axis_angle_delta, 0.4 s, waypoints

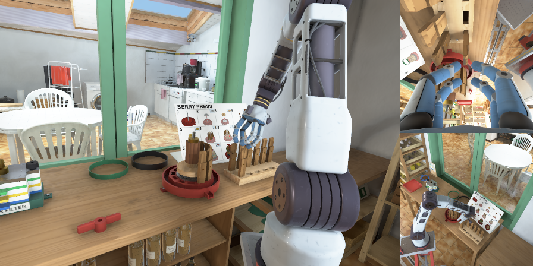R 347 -418 174, 35 25 -90, -58 82 0, 18, tips 19 -17 147, 18 17 147, -18 17 147, -18 -17 146. Camera 498 414 437, 2 -96 -28, -100 -4 7

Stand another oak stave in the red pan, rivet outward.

position: 0.3 0.1 -2.2; rotation: -0.83 0.46 -0.31 0.8; gripper: 1.8; thumb: 0.0 0.0 0.1; index: 0.0 0.0 0.1; middle: 0.0 0.0 -0.1; ring: 0.0 0.0 0.0
